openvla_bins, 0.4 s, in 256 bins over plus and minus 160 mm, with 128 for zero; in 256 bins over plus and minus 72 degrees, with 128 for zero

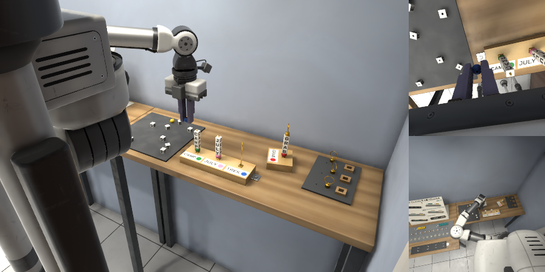R -52 -54 881, 1 86 52, 86 26 -44, 14. Base. Camera 1323, -1 -85 -52

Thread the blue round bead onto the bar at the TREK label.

182 133 81 128 128 128 0 128 128 128
